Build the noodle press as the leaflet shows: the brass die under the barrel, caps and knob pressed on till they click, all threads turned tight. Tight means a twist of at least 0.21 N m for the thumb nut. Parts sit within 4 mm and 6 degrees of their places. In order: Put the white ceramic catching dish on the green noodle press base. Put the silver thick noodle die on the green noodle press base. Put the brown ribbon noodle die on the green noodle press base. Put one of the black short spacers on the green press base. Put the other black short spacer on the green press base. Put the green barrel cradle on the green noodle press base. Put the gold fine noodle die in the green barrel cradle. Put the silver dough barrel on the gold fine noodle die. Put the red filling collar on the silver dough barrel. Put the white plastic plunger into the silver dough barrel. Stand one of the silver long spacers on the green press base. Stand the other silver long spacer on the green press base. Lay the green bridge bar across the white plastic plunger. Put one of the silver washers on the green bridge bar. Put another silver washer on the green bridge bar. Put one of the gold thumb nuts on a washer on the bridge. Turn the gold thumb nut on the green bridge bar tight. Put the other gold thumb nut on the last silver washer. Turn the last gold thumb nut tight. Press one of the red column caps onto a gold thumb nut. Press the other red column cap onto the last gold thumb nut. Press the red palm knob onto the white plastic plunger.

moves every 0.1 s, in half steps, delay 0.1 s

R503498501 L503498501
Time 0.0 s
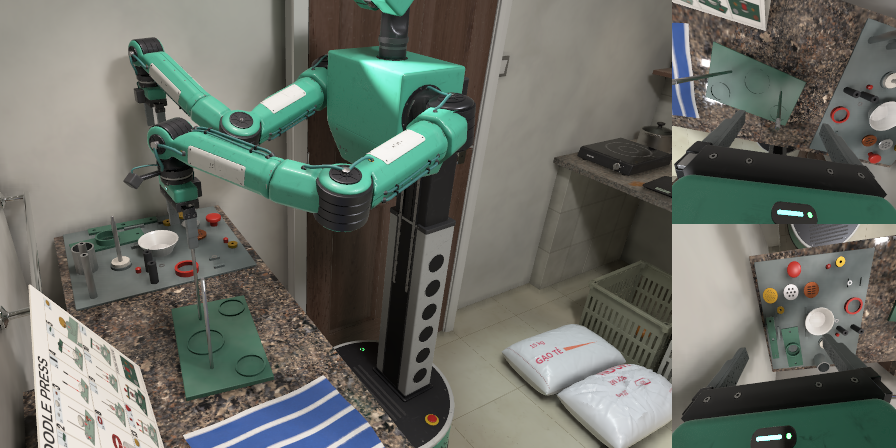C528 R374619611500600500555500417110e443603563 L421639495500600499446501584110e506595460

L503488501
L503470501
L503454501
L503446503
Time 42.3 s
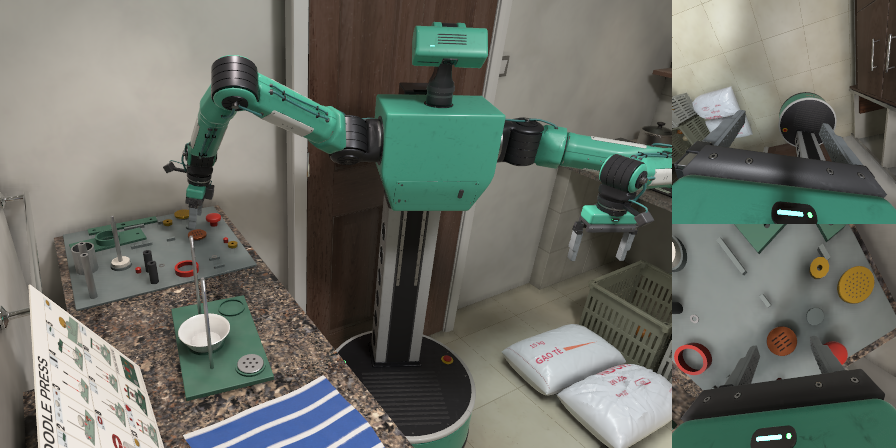C528 R398684595483598500496500600075e445566541 L659656512501600500400501494110e729619569

R502510499
R505524496
R505534496
R506538498
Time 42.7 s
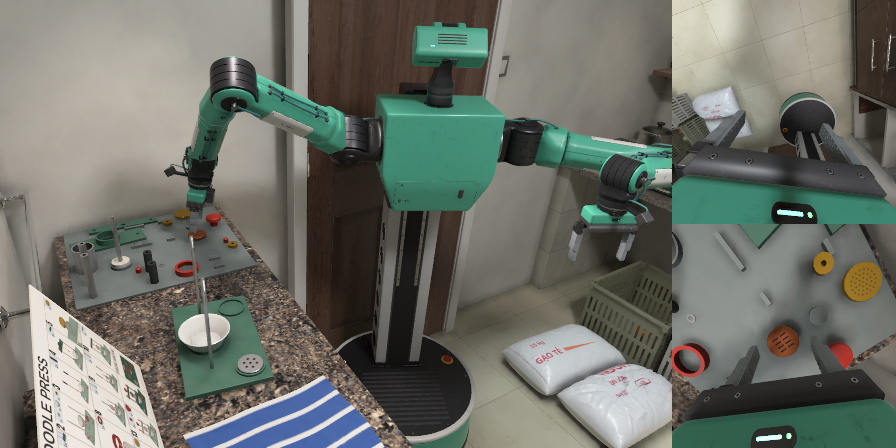C528 R399688595483598499496500600075e444567541 L659656512501600500400501494110e729619569

R504534499
R501524502
R501514502
hold
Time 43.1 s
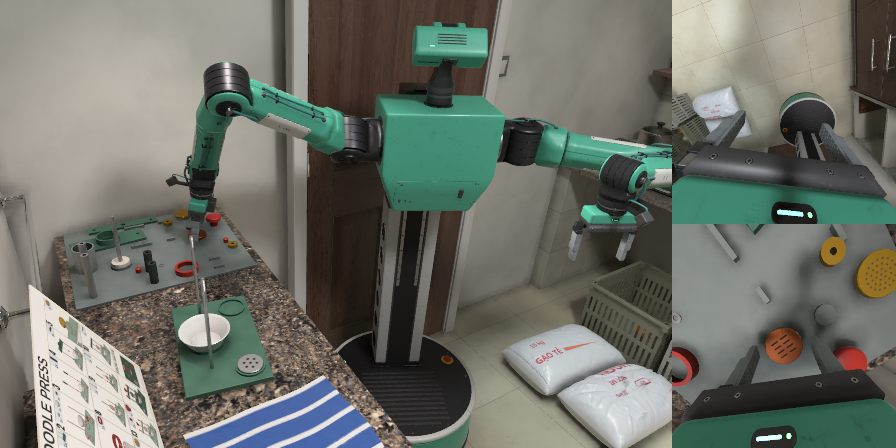C528 R399695594483598499496500600075e440570543 L659656512501600500400501494110e729619569

hold
hold
R500498500500500500460
R498498501500500500460
R498498501500500500460
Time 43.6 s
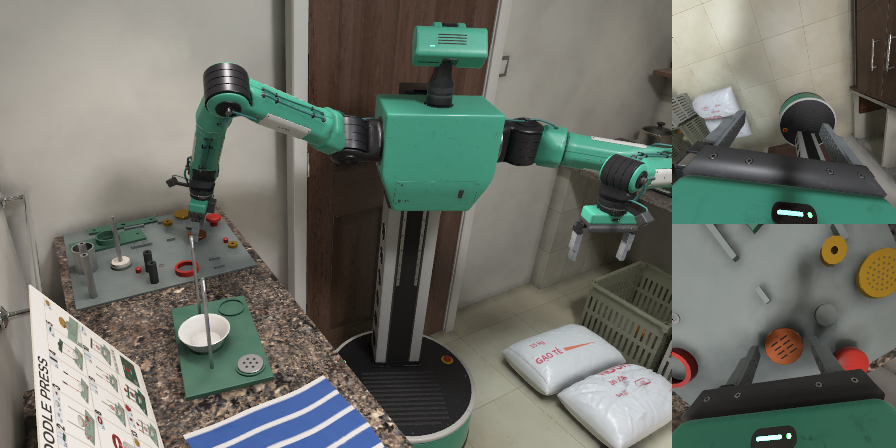C528 R399695594483598499496500600063e440571543 L659656512501600500400501494110e729619569

R499498503500500500490
R501498502498500501490
R501498502498500501490
hold
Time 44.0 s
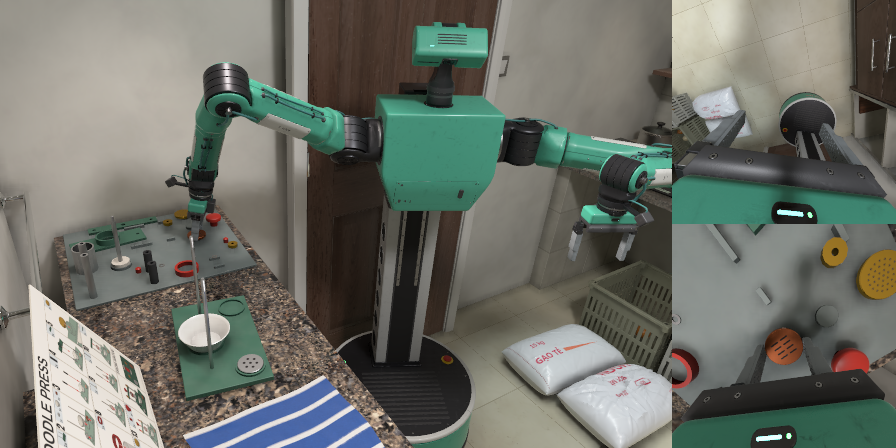C528 R399695594483598499496500600055e440571543 L659656512501600500400501494110e729619569

hold
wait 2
R501480502
R503462497
R515460474
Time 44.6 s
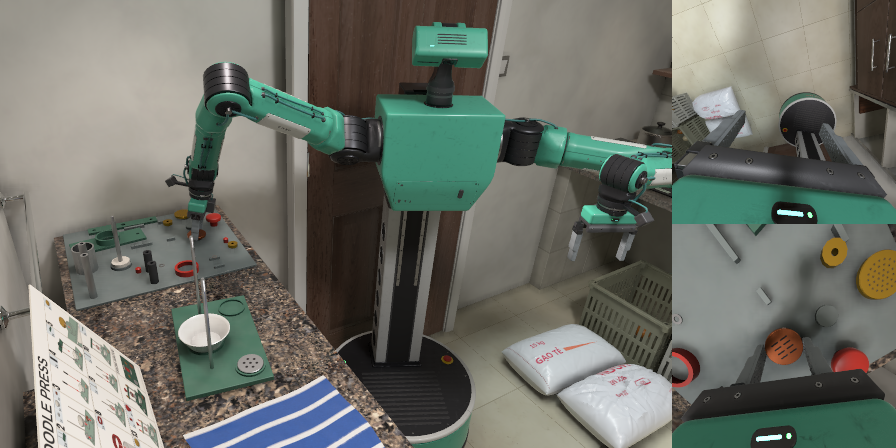C528 R399693594483598499496500600055e440570543 L659656512501600500400501494110e729619569

R528468449500498500500
R536480428
R543488415e568472458
R545494408500498500500e573476458
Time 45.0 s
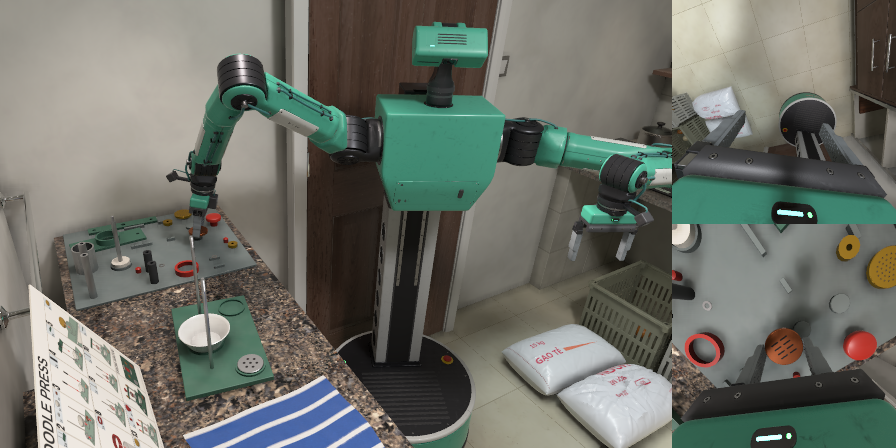C528 R404687584482598499495500600055e451564536 L659656512501600500400501494110e729619569

R547494408e577480457
R547494408499498498500e577484459
R545494408500498500500e578488461
R545494408500498500500
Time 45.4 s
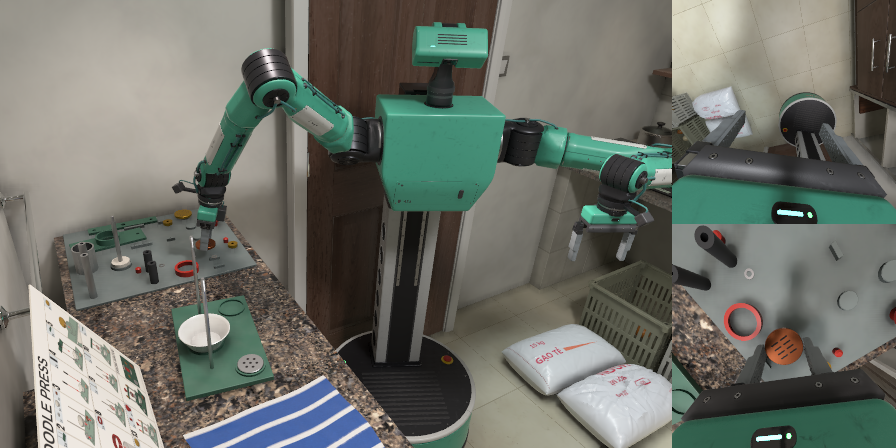C528 R415686560483598499494500600055e472559524 L659656512501600500400501494110e729619569

R545494408498498501500
R545494408498496501500
R545494408
R544494407
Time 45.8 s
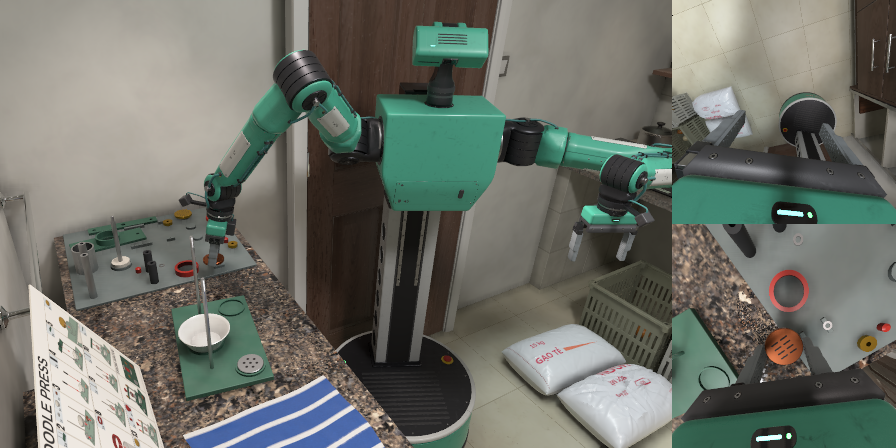C528 R424685542482598499492500600055e486559519 L659657512501600500400501494110e729619569

R544496407499498498500
R545500408
R541504412498498501500
R535512424498498501500
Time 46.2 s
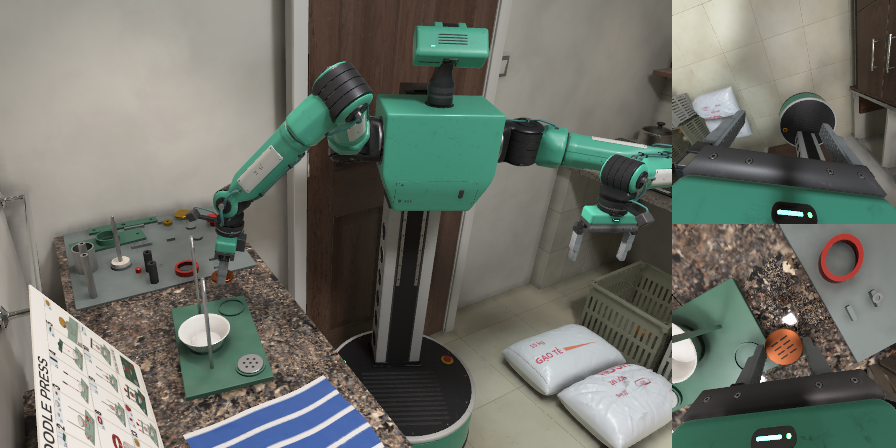C528 R434684522483598499491499600055e506563512 L659657512501600500400501494110e729619569

R529520439
R518526463500498500500e517524488
R509526481e501518491
R502514493e498512494
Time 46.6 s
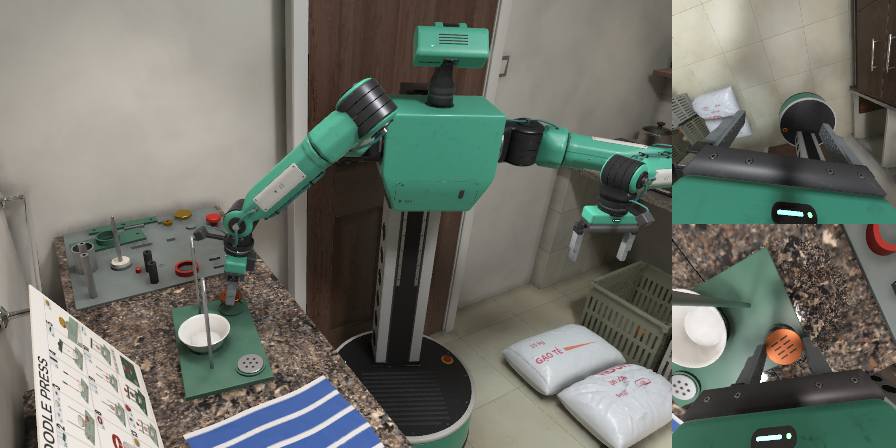C528 R441689508482598499490499599055e515569508 L659657512501600500400501494110e729619569

Re501506497
hold
hold
hold
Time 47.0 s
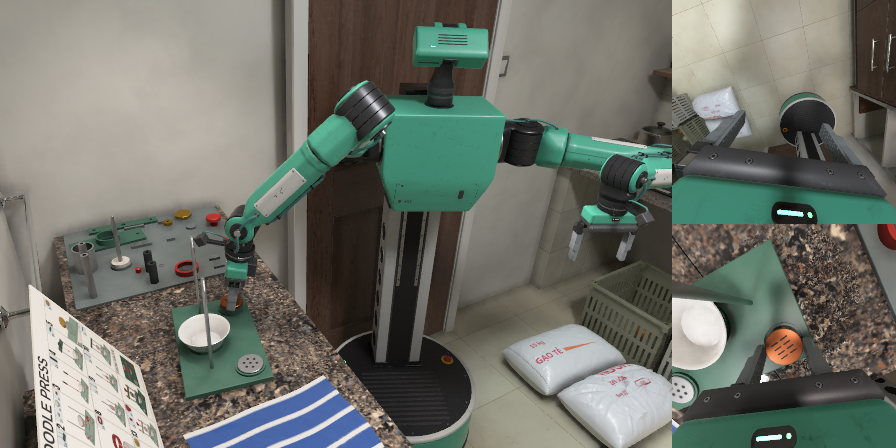C528 R441691507482598499489500599055e515570508 L659656512501600500400501494110e729619569

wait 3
R499500503
R499504503
R496508501
R496510501
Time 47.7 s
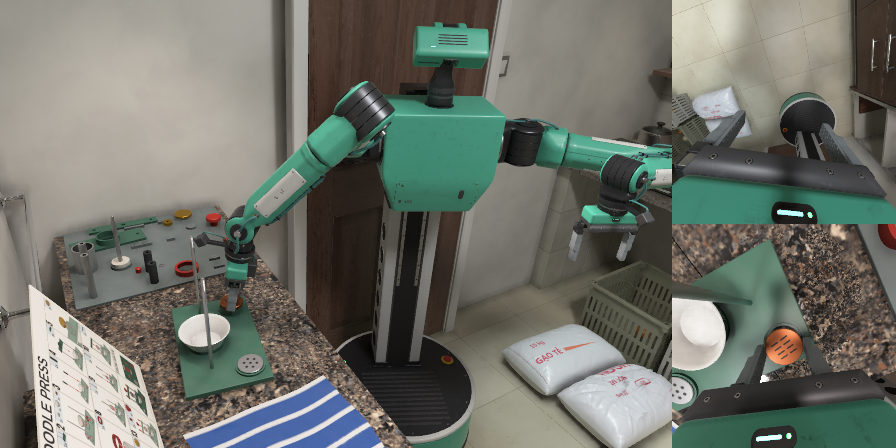C528 R441691507482598499489499599055e515570508 L659657512501600500400501494110e729619569

R499510503
R499508503
R501508502
R501508502
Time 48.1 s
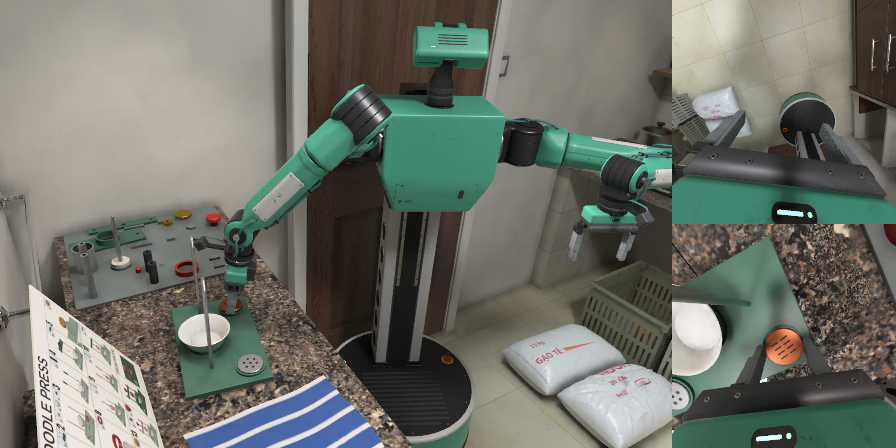C528 R440694507482598499489499599055e513572507 L659657512501600500400501494110e729619569

R499508503
R499498503
hold
hold
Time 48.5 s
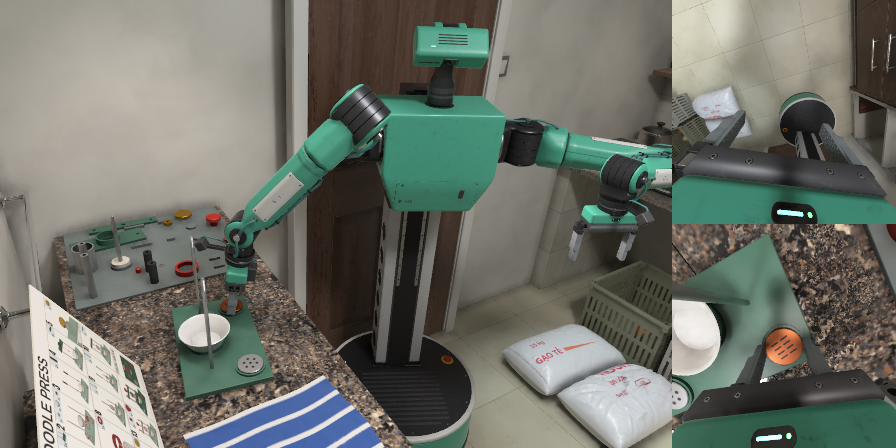C528 R441694507482598498489500599055e513572507 L659657512501600500400501494110e729619569

hold
hold
hold
R499500503500500500517
hold
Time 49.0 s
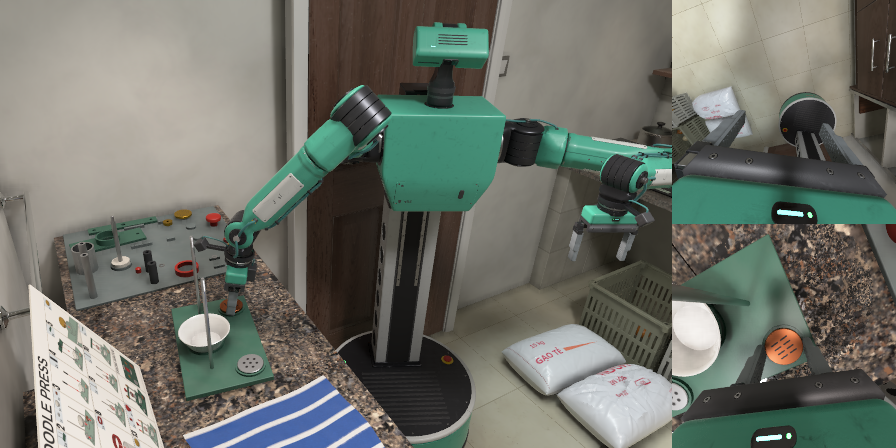C528 R441694507482598499489499599055e513572507 L659656512501600500400501494110e729619569

hold
hold
R499492503
R499474503
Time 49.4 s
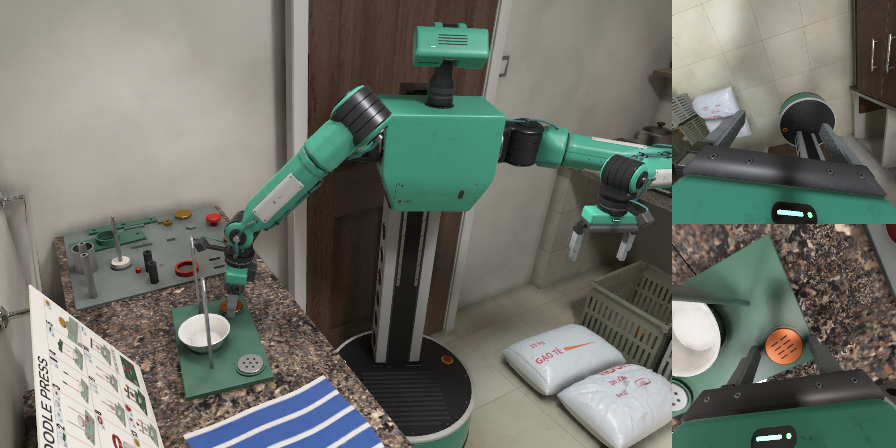C528 R441694507482598499489499599072e513572507 L659657512501600500400501494110e729619569

R494460506499498503500
R475458514497492509500
R457464522497486518500
R444474528496480522500
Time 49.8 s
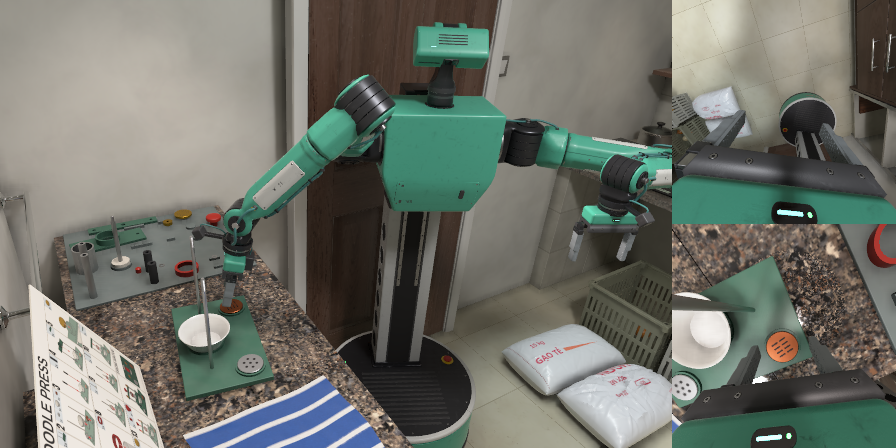C528 R437686508477597496485500599072e515568509 L659657512501600500400501494110e729619569

R437478532495478525500
R437480534493480525500e468492506
R437482534494480527500e507540475
R439480532492478528500e526576456
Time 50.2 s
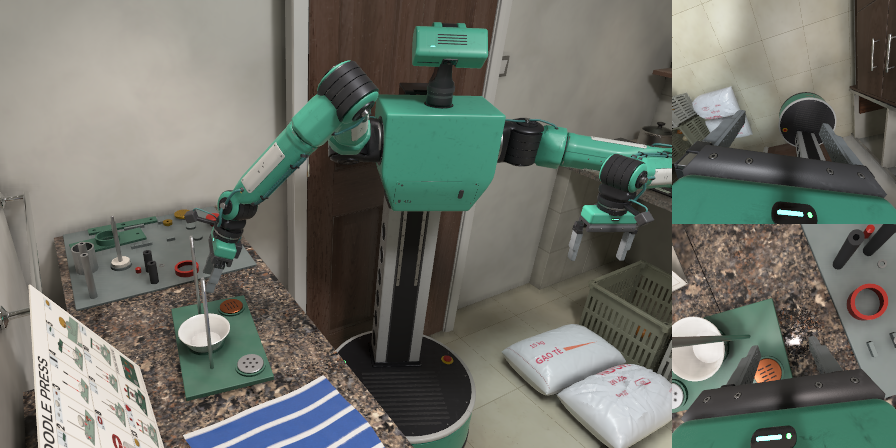C528 R424681515461591487470501596072e506562513 L659656512501600500400501494110e729619569

R439478527489476526500e517588455
R438476528489476526500e498584461
R436476530487478527500e478578469
R436478530485478526500e459572477
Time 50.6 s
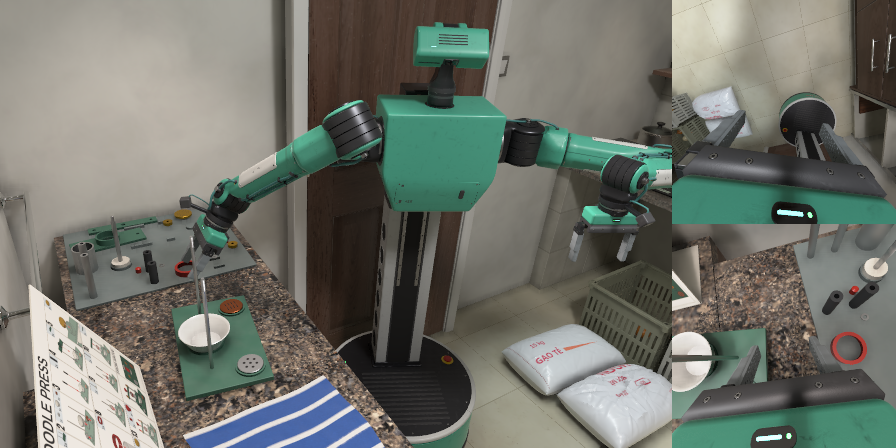C528 R411677521447580473454500589072e509578504 L659657512501600500400501494110e729619569

R438478530484478524500e443564484
R440478529484478524500e431556492
R442482529484478524500e422550499
R442486529484478522500e413546509
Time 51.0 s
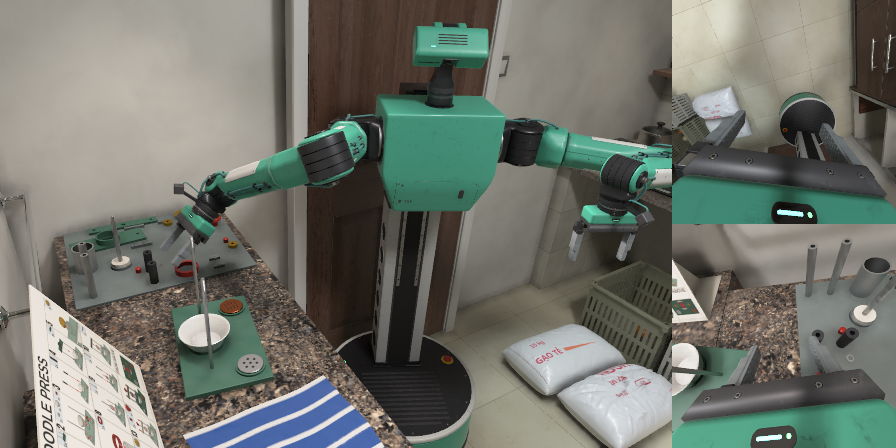C528 R397672527440566455440500580072e496592501 L659657512501600500400501494110e729619569

R446490527483480518500e411540515
R453496525484482516500e418536519
R464506520488486514500e431532522
R477516514490490509500e452528515
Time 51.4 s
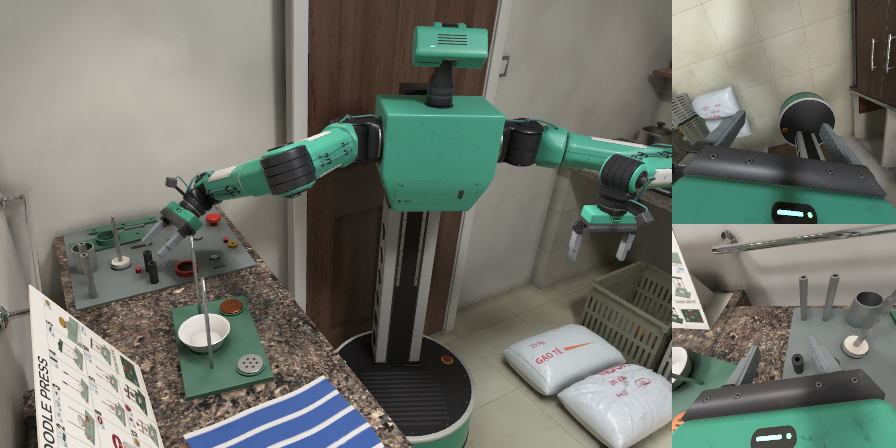C528 R386671532440551439429500570072e477601504 L659656512501600500400501494110e729619569

R488516508493494504500
R495508506
hold
hold
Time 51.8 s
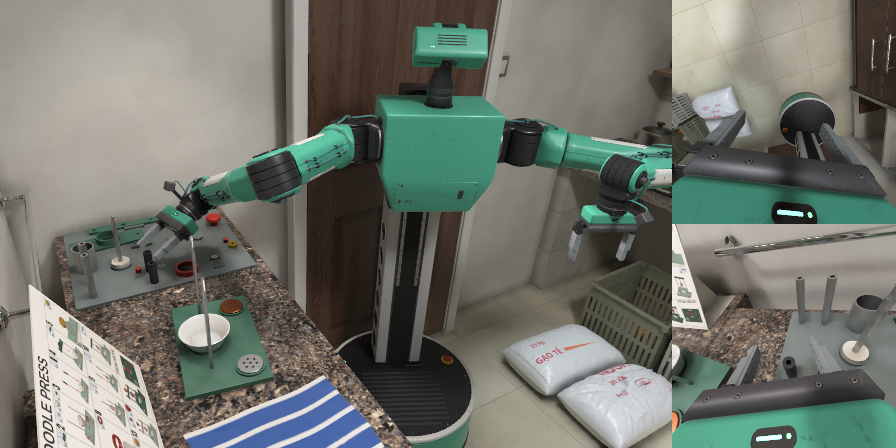C528 R384673533440547435426500568072e469605506 L659656512501600500400501494110e729619569

R499518503500500500465
R497538503
R495552504501500502500
R497558503e485530505
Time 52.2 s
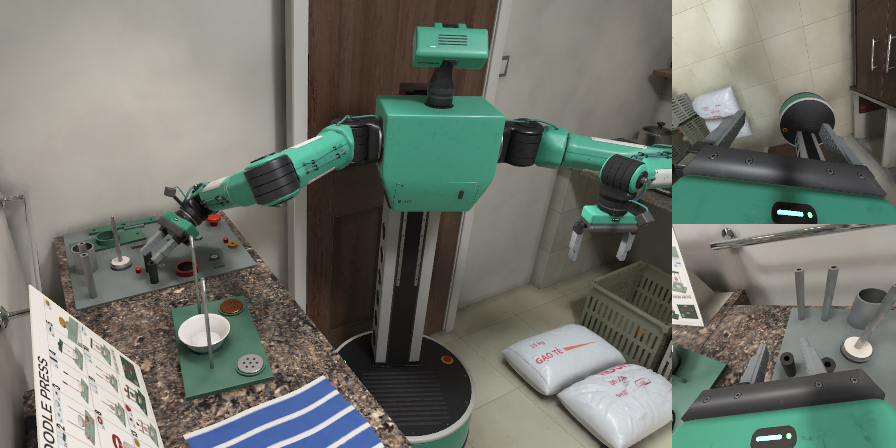C528 R383679533440547435426500568037e468608507 L659656512501600500400501494110e729619569

R499550503
R499536504
R501520504
hold
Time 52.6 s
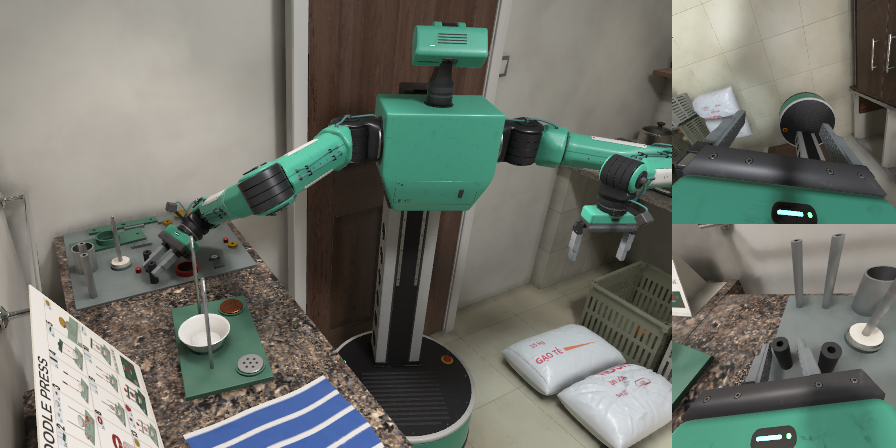C528 R383689533440547435426499568037e464614508 L659656512501600500400501494110e729619569

hold
hold
R502498499500500500463e502492499
R503500497e502490499
hold
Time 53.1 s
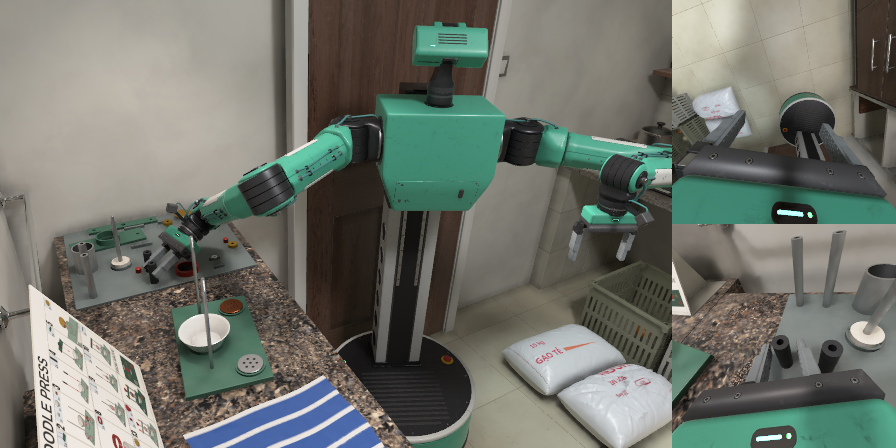C528 R383689533440547435426499568033e464614508 L659656512501600500400501494110e729619569

hold
R500498500
hold
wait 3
R501480502
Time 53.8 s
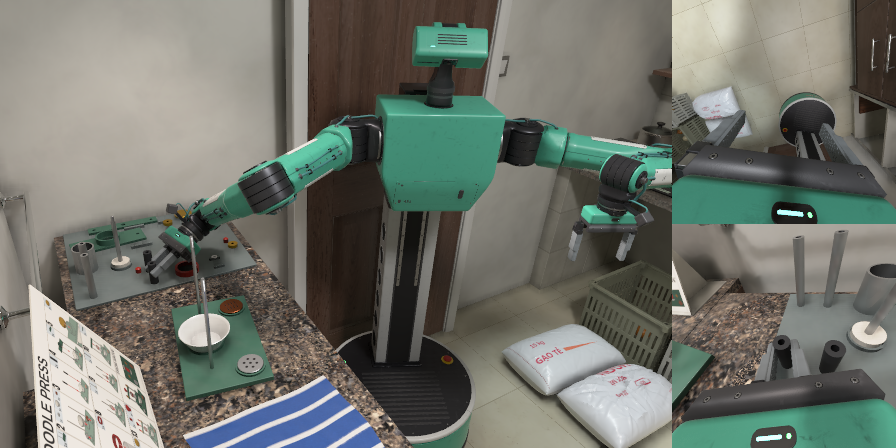C528 R383689533440547435426499568020e464614508 L659656512501600500400501494110e729619569

R501458502
R500436500
R500420500e523448493
R501406502e524440497
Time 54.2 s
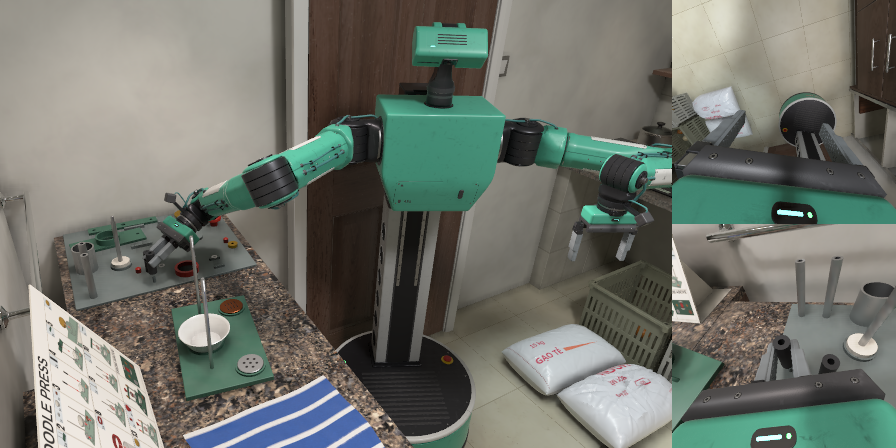C528 R383679532440547435426499568020e467609507 L659656512501600500400501494110e729619569

R501396502e534440494
R505394494500502500500e546440492
R510394484498506501500e562438489
R515402468498510501500e585442484
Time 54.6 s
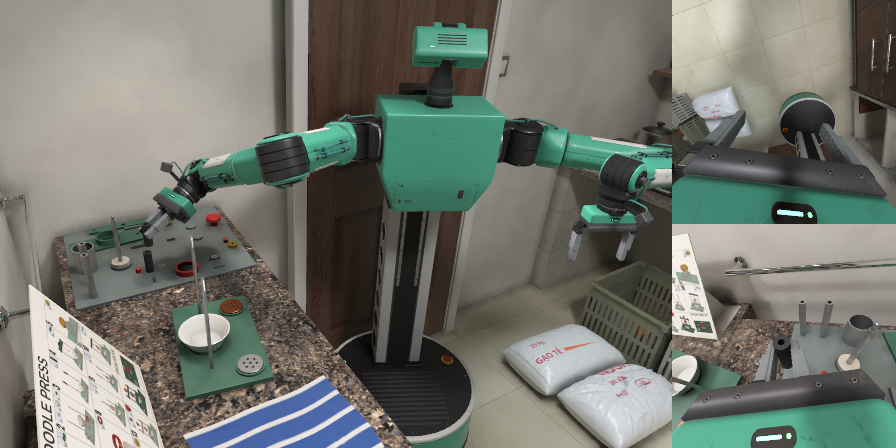C528 R384657531439547436427499568020e474596506 L659656512501600500400501494110e729619569

R524412455500514500500e606448484
R533428439500520500500e629458485
R539444429500524500500e643470489
R543460422500526500500e647488494
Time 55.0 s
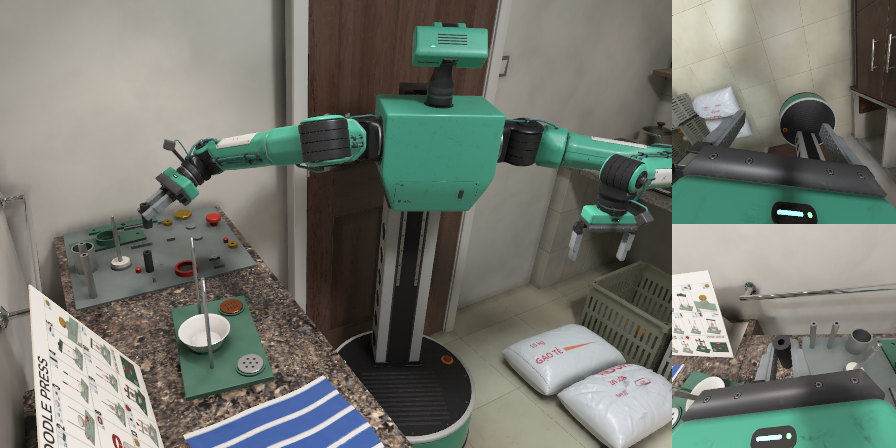C528 R391638518431547445438500578020e503583503 L659657512501600500400501494110e729619569

R545472417501526502500e644496503
R545480415501526502500e630494514
R545482417500528500500e611480526
R545480417499528498500e590464535
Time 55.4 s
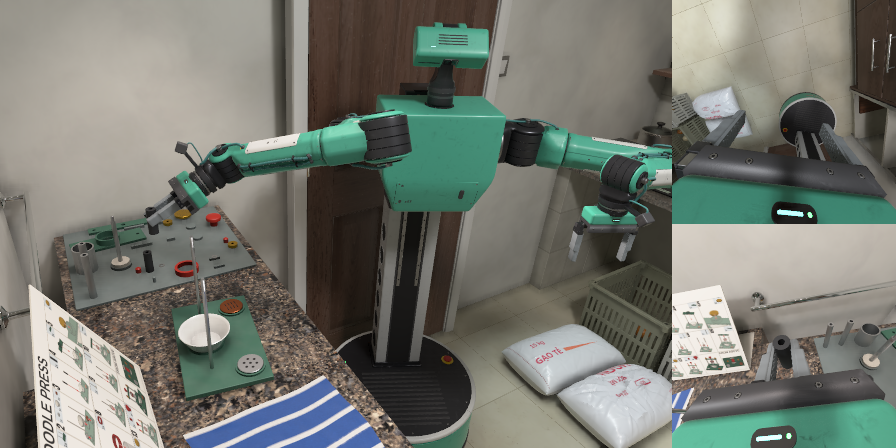C528 R400634501422547458453499588020e525582504 L659657512501600500400501494110e729619569

R546480419500526500500e561444542
R545482417500526500500e527412552
R545482417500528500500
R545478415500526500500
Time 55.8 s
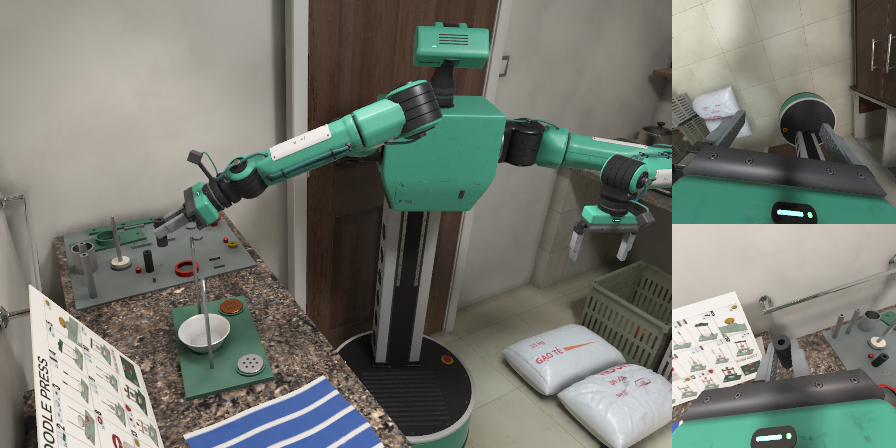C528 R411630483415547475472500596020e539569513 L659657512501600500400501494110e729619569

R545476417500526500500e444424541
R546480419500528500500e452468513
R548484418501528497500e462500491
R548486418501526497500
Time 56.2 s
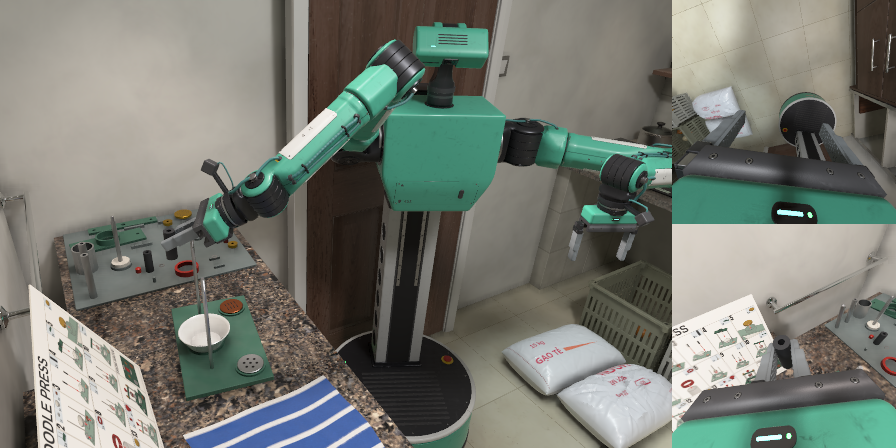C528 R421625463412547493492500600020e530553522 L659656512501600500400501494110e729619569

R546490421500526500500
R539500431500524500500
R533510444500520500500
R520520464500512500500
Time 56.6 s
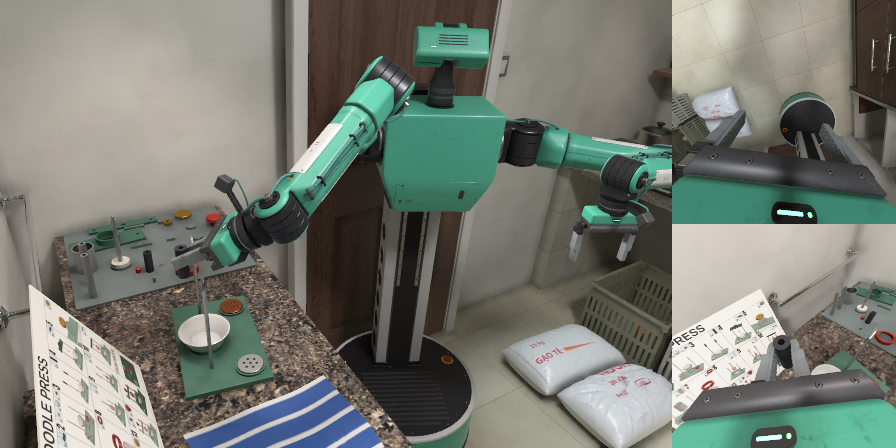C528 R432623446413547510511499599020e524559516 L659657512501600500400501494110e729619569

R509524482500506500500
R503514495
hold
hold
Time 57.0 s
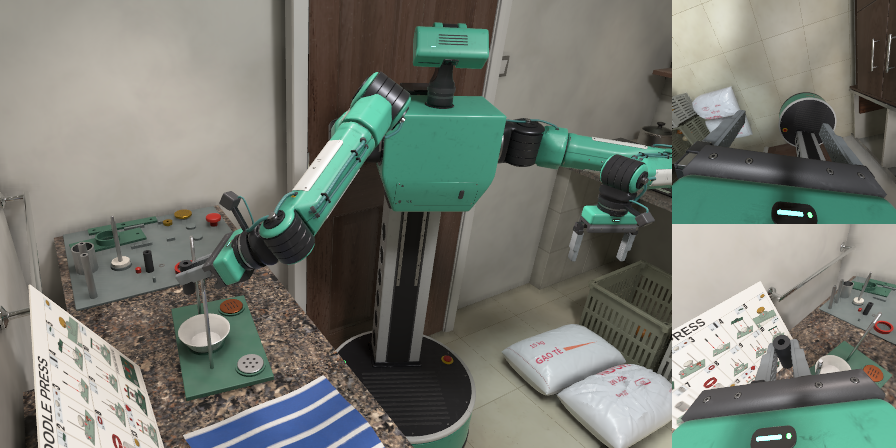C528 R434627442413547514515499599020e523566511 L659657512501600500400501494110e729619569

hold
hold
R496502501
hold
hold
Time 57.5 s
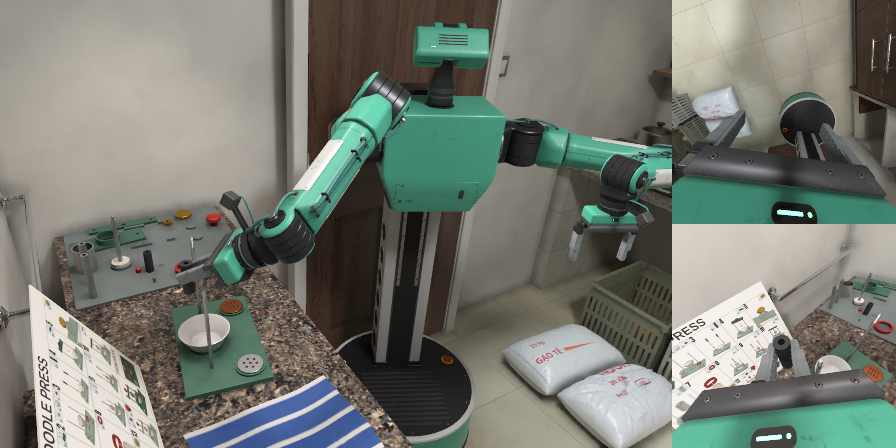C528 R434627442413547514515499599020e523566511 L659657512501600500400501494110e729619569

R497498503
hold
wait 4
R502498520
R506498538499500503500
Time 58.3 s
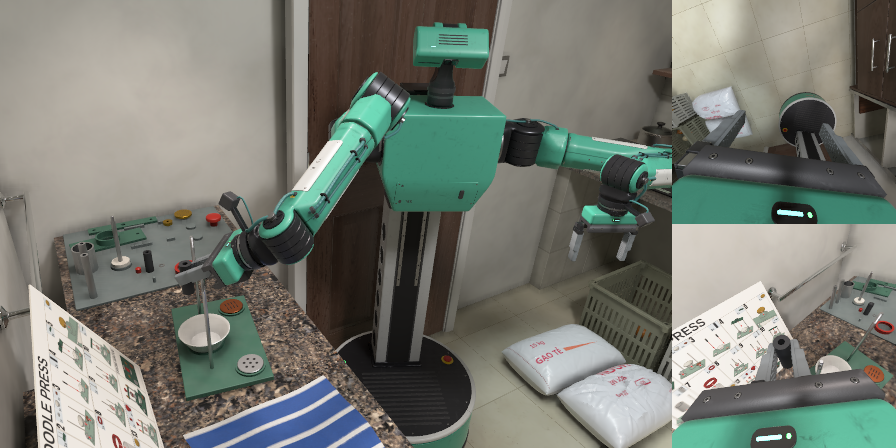C528 R434627442413547514515499599020e522566511 L659657512501600500400501494110e729619569

R509498550
R510498553
R509498548
R505498536
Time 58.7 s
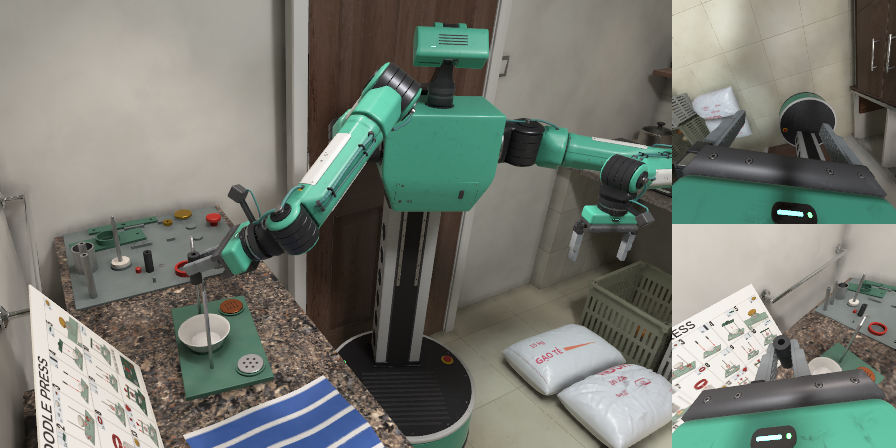C528 R436627451412546513515500599020e529561515 L659657512501600500400501494110e729619569

R500500521
hold
hold
R498500501498500501500
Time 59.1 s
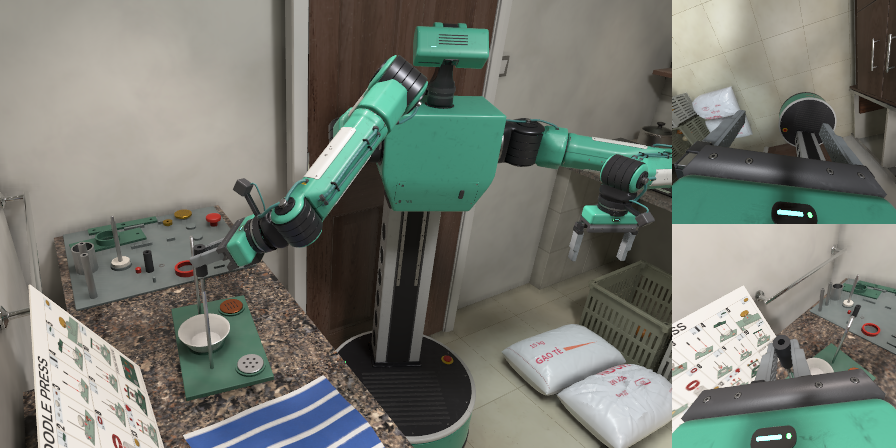C528 R437627456412546513515500599020e531559517 L659657512501600500400501494110e729619569

hold
hold
hold
hold
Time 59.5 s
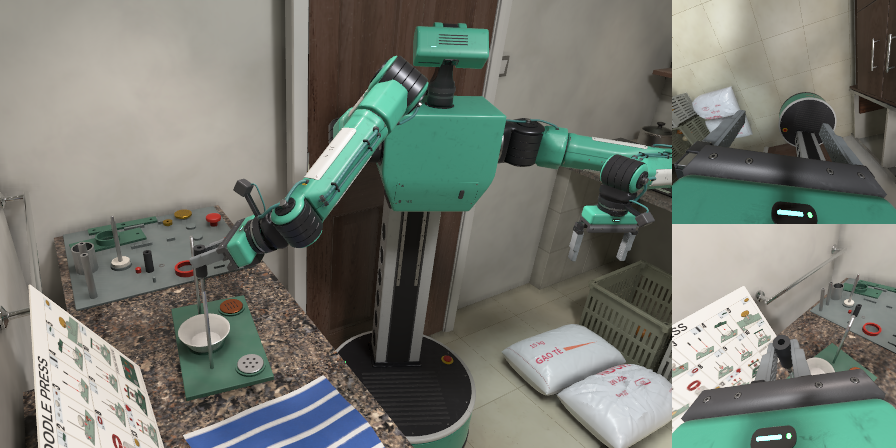C528 R437627456412546513515501599020e531559517 L659657512501600500400501494110e729619569

hold
R499500503
R499504503
R499508503
R499510503
R499510503
R499508503
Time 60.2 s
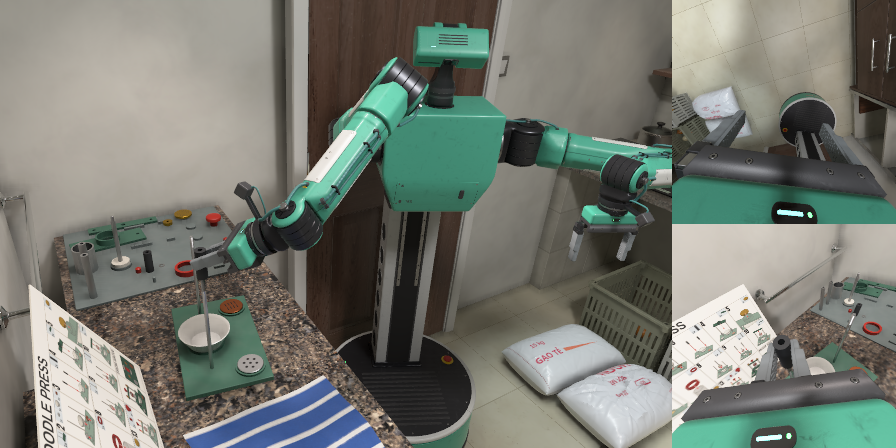C528 R437629456412546513515501599020e532560517 L659657512501600500400501494110e729619569

R499508503
R497508503
R497508503
hold
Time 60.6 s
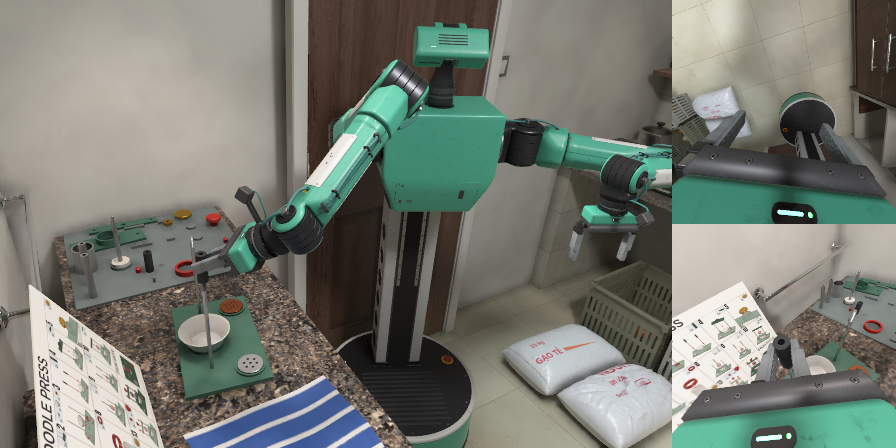C528 R437631456412546513515501599020e532561516 L659657512501600500400501494110e729619569

hold
hold
R499524503
R499544503
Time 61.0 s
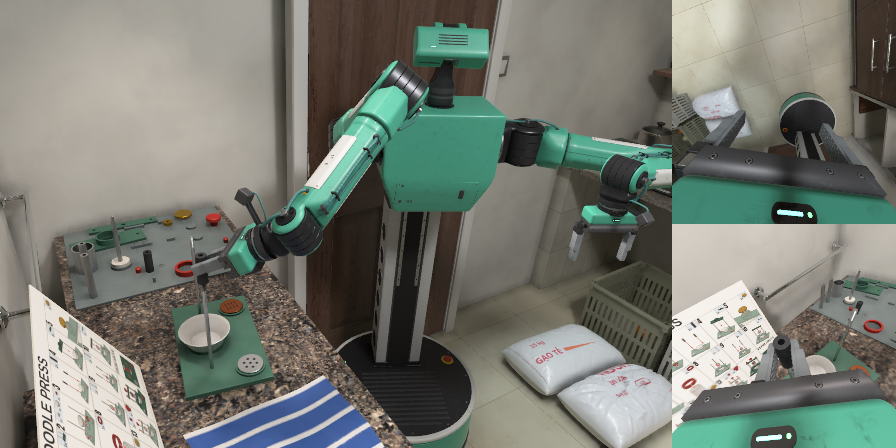C528 R437632456412546513515501599020e532561516 L659657512501600500400501494110e729619569

R497534503
hold
hold
R499498504
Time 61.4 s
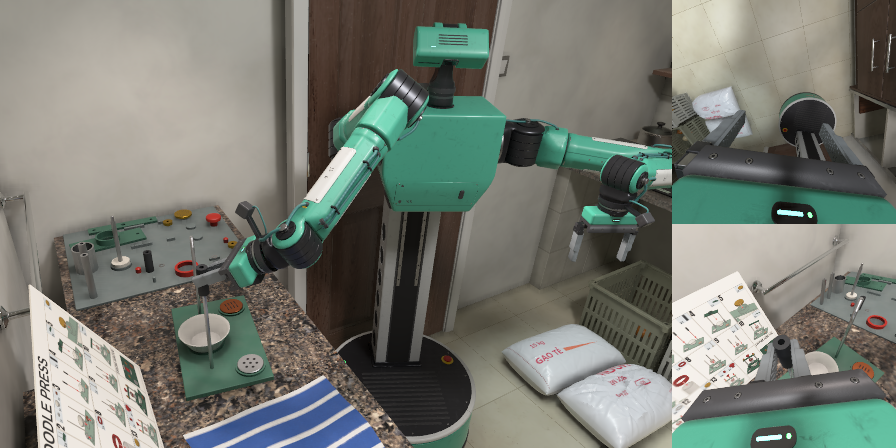C528 R437638456412546513515501599020e532565514 L659657512501600500400501494110e729619569

hold
hold
R499510503
R497526503
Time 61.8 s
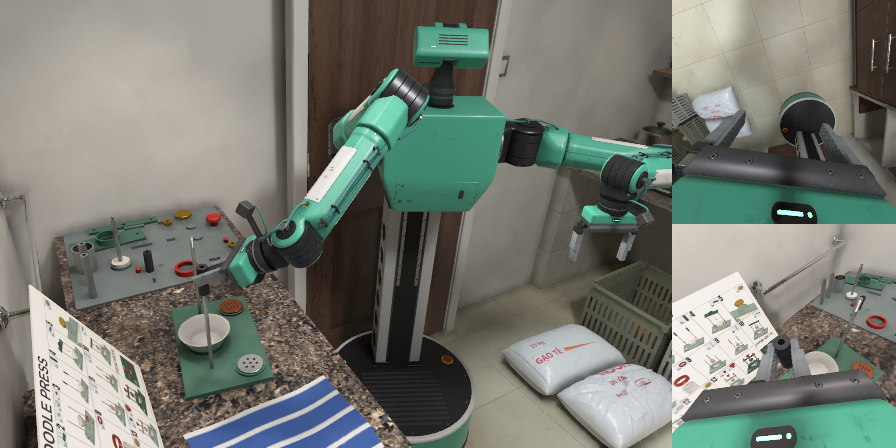C528 R437638456412546513515501599020e532565513 L659657512501600500400501494110e729619569

R497544503
R499558503
R499568503
R497574505
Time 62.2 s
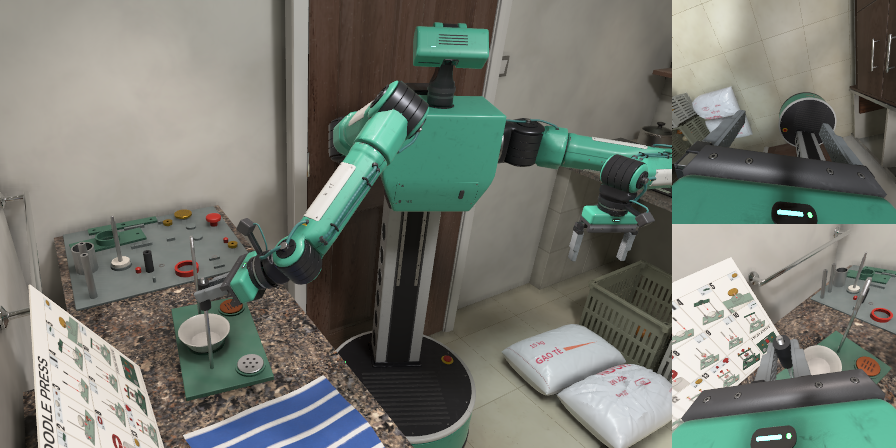C528 R437649456412546513515501599020e532570510 L659657512501600500400501494110e729619569

R497578505
R497576505
R497576505
R497576505
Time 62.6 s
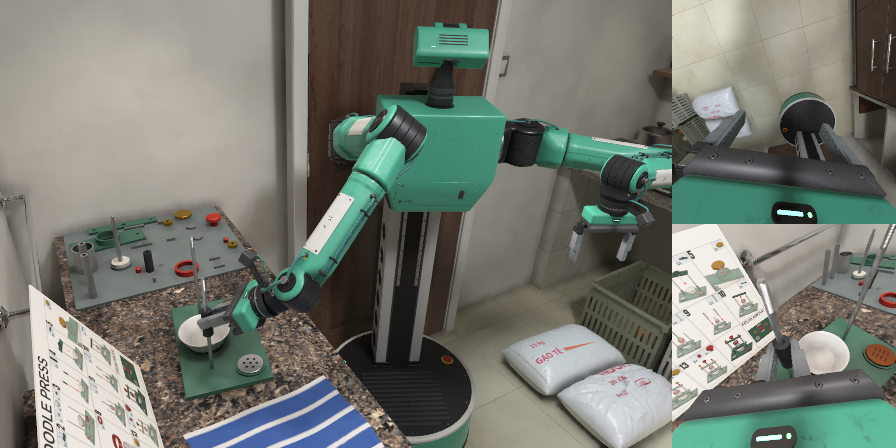C528 R437666456412546513515501599020e531581505 L659657512501600500400501494110e729619569

R497576505
R497570505
R497558505
R497544505
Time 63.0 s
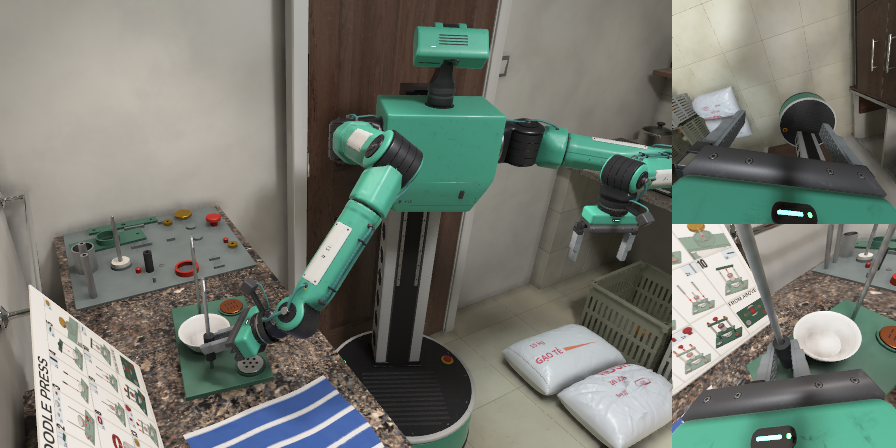C528 R437682455412546513515501599020e530593501 L659657512501600500400501494110e729619569

R497528505
hold
hold
hold
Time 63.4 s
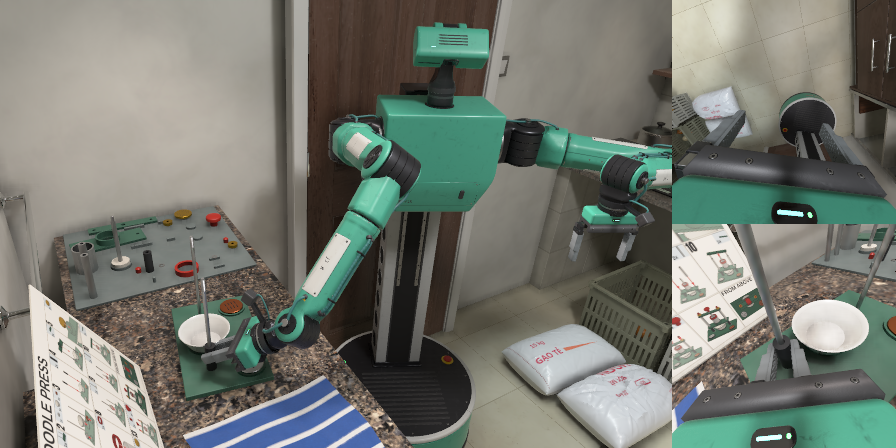C528 R437687455412547513515501599020e530598500 L659657512501600500400501494110e729619569

R499498503
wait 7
R499498503500500500511
hold
hold
hold
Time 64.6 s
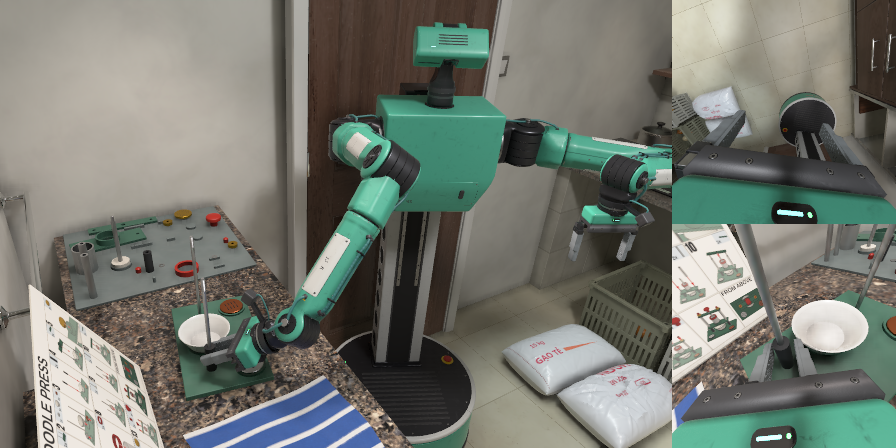C528 R437687456412547513515501599031e529598500 L659657512501600500400501494110e729619569

R501500502
R509494501
R519488500
R525480499
R527476498
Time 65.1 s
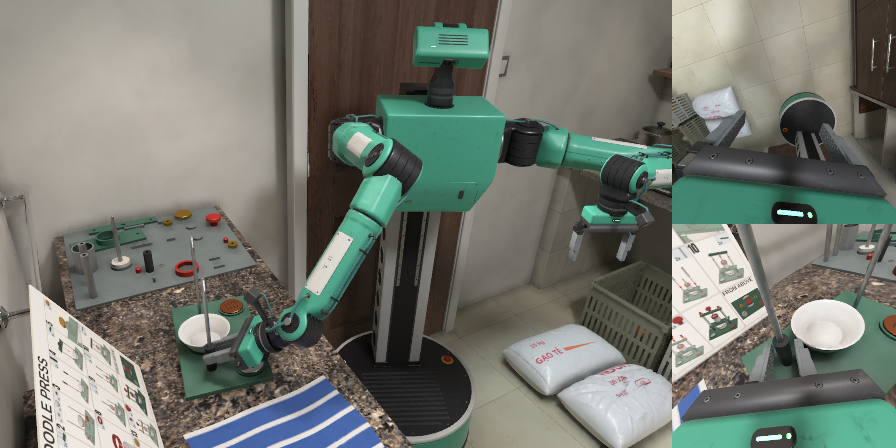C528 R439685455412547513515501599031e531597501 L659657512501600500400501494110e729619569

R518476498
R509480501
R501488502
hold
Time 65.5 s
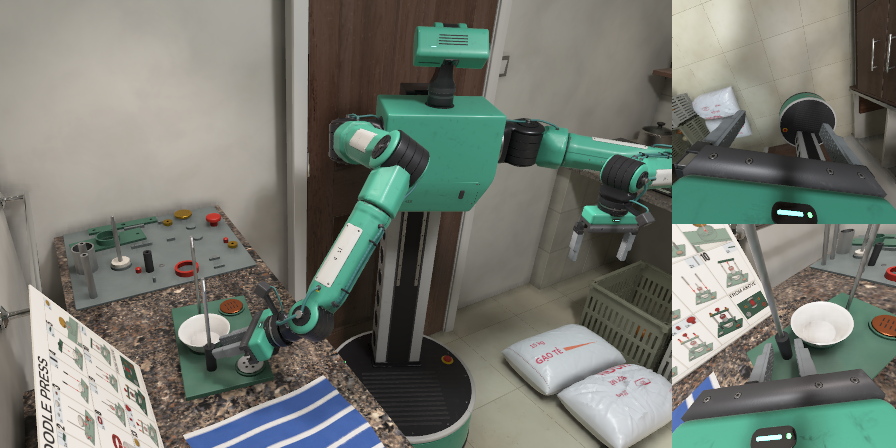C528 R444681455412547513515501599031e534593502 L659657512501600500400501494110e729619569

hold
hold
R498480501500500500517
R500458500
